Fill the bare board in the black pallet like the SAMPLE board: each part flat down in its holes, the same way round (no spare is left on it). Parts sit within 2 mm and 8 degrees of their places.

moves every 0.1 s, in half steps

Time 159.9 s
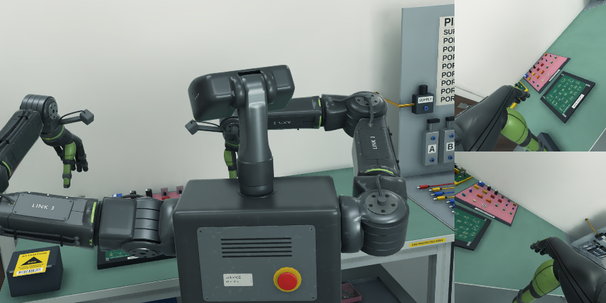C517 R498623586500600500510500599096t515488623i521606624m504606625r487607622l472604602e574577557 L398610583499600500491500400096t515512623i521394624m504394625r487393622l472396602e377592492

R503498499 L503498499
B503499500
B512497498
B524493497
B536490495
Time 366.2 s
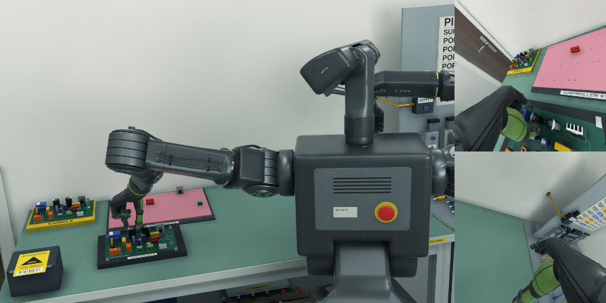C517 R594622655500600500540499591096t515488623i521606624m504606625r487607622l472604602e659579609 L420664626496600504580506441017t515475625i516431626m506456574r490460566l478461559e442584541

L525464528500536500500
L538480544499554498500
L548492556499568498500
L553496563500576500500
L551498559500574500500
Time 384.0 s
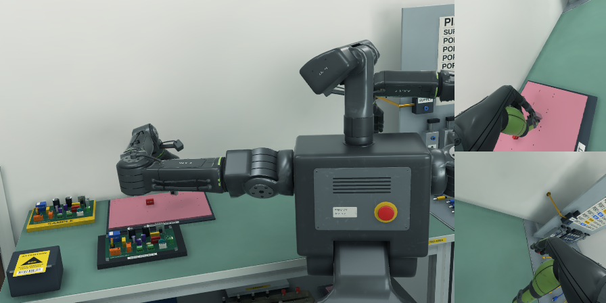C517 R594622655500600500540500592096t515488623i521606624m504606625r487607622l472604602e659579609 L447655671498600500452500412000t514464625i516442626m506456568r490459561l479460556e438611579

L501494361499570498500
L498494360500568497500
L498500360499570498500
L499504362499570498500
L500510376499564498500
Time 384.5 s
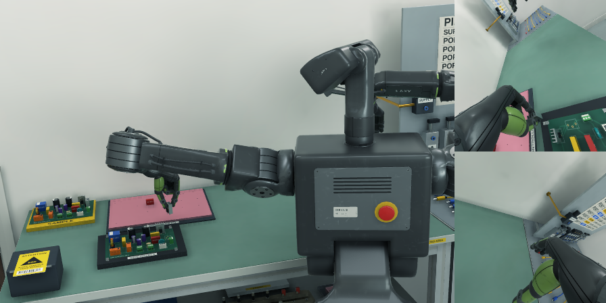C517 R594623655500600500540500591096t515488623i521606624m504606625r487607622l472604602e659579609 L447656635499600501409499458000t514464625i516442626m506456568r490459561l479460556e438590559

L500514395499552498500
L500512430499536498500t502494498l500500499
L500506462499520498500
L500502484
L501500494497502500500
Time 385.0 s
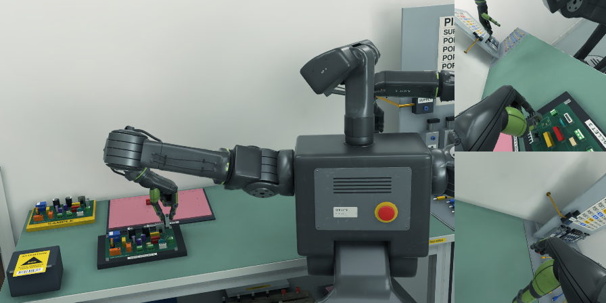C517 R594622655500600500540499591096t515488623i521606624m504606625r487607622l472604602e659579609 L447659622500600501402500480000t515464625i516442626m506456568r490459561l479460555e439587553

hold
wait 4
L503500500
hold
hold
hold
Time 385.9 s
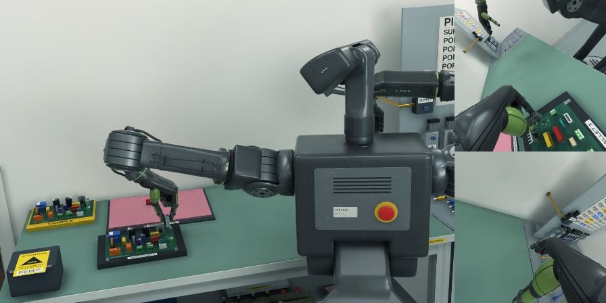C517 R594622655500600500540499591096t515488623i521606624m504606625r487607622l472604602e659579609 L447659622500600500402500480000t515464625i516442626m506456568r490459561l479460555e439588553

L502506499
L502516499500498500500
L502522499500496500500
L502522499
L502520499
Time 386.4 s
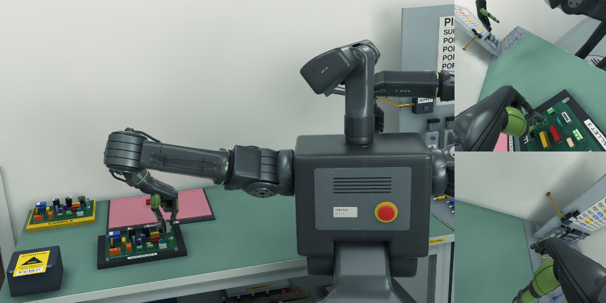C517 R594622655500600500540499591096t515488623i521606624m504606625r487607622l472604602e659579609 L447664622500600500402500478000t515464625i516442626m506456568r490459561l479460555e439589554

L502516499
L502510499
L502506499
Lt500494499i501507498
hold
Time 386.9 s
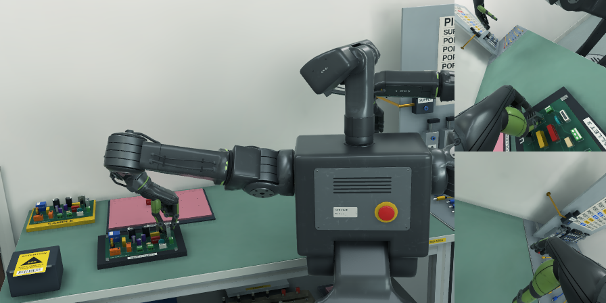C517 R594622655500600500540499591096t515488623i521606624m504606625r487607622l472604602e659579609 L447667622500600500402500478000t515464625i516442626m506456568r490459561l479460555e438590555

hold
hold
L504498499500496503500
L504498499499494506500
L503500497498496504500
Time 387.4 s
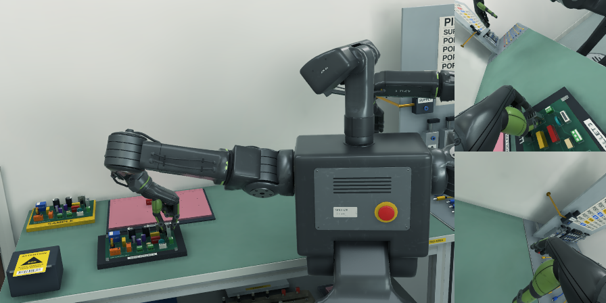C517 R594622655500600500540499591096t515488623i521606624m504606625r487607622l472604602e659579609 L447667622498600499403498476000t515464625i516443626m506456568r490459561l479460555e438589555

hold
L503502500
L503502500
L502502499
L502502499
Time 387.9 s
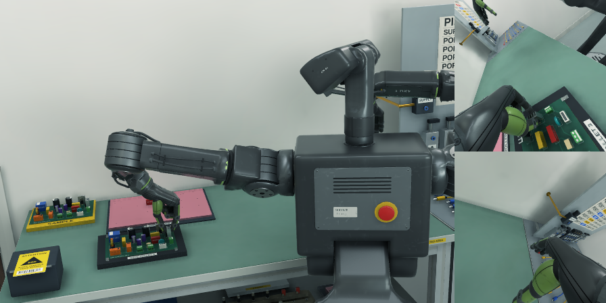C517 R594622655500600500540499591096t515488623i521606624m504606625r487607622l472604602e659579609 L447668622498600499403497475000t515464625i516443626m506456568r490459561l479460555e438589555

L502500499
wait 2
Lt500497499i500503499
Lt501500500i500501500
Lt500502500i500498500
Lt500504500i500496500
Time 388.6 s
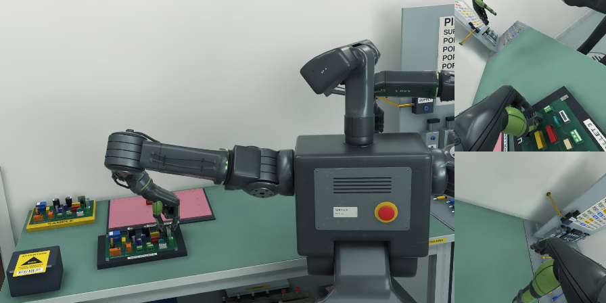C517 R594622655500600500540499591096t515488623i521606624m504606625r487607622l472604602e659579609 L447668622498600499403498475002t515466625i516442626m506456568r490459561l479460555e438589555

Lt500506499i499493499m500500502r500500501l500500501
Lt500504499i499495499m500501503r500500502l500501502
Li499498500m500501504r500500504l500501504
Lt500499500m500501503r500500502l501501503
L502496499m500500502r500500502
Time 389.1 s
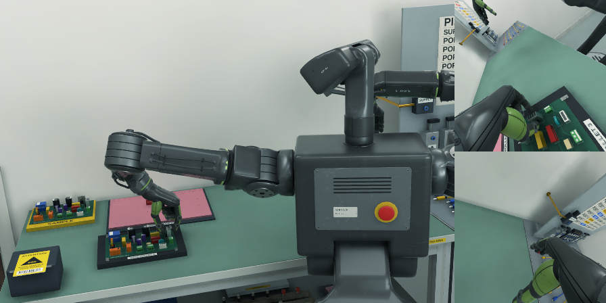C517 R594622655500600500540499591096t515488623i521606624m504606625r487607622l472604602e659579609 L447668622498600499403498475009t515471624i515436626m506457572r490459564l479461558e438589555

L502492499i500501500m500499502r500500502l500500501
L502480499
L502464499m500500501
L503450497
L506444495
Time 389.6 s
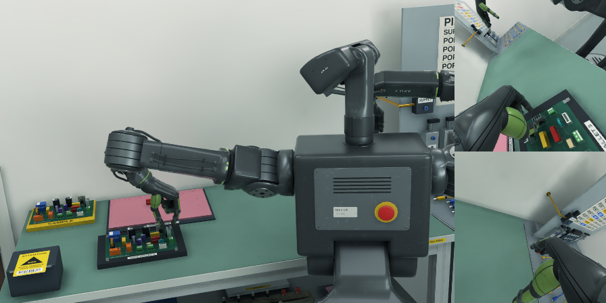C517 R594622655500600500540499591096t515488623i521606624m504606625r487607622l472604602e659579609 L447662622498600499403497475008t515469625i515437626m506457574r490460566l478461559e439587553

L517442486
L533442471502500499500e517464463
L546442458
L554446452502500496500
L546458458
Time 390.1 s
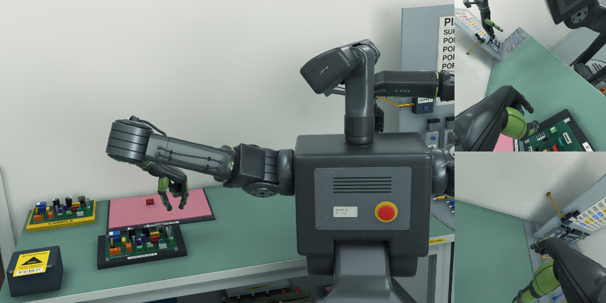C517 R594622655500600500540500591096t515488623i521606624m504606625r487607622l472604602e659579609 L456647614499600500403499475008t515469625i515437626m506457574r490460566l478461559e444579542

L529474472
L514488489e503506485
L506496498
hold
L502498499
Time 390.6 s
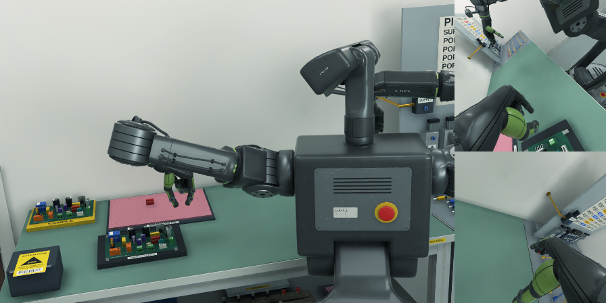C517 R594622655500600500540499591096t515488623i521606624m504606625r487607622l472604602e658579609 L460644611499600500403500475008t515469625i515437626m506457574r490460566l478461559e446578537

hold
hold
hold
hold
hold
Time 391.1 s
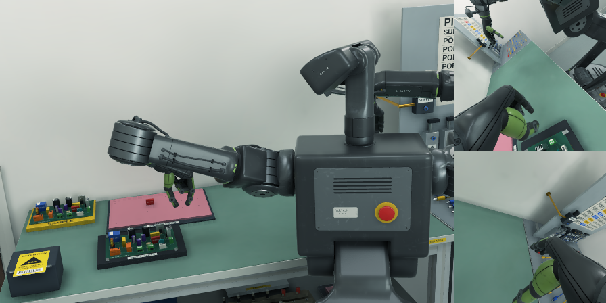C517 R594622655500600500540499591096t515488623i521606624m504606625r487607622l472604602e659579609 L460644611500600500403500475008t515469625i515437626m506457574r490460566l478461559e446578537

hold
hold
hold
hold
hold
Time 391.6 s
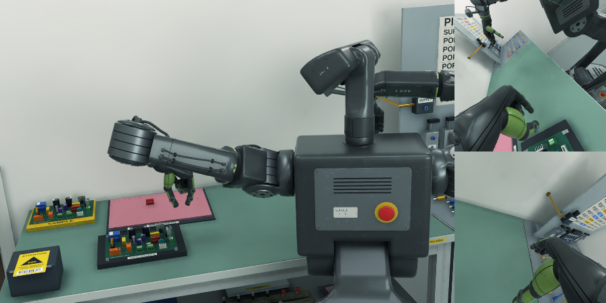C517 R594622655500600500540499591096t515488623i521606624m504606625r487607622l472604602e659579609 L460644611500600500403500475008t515469625i515437626m506457574r490460566l478461559e446578537

done
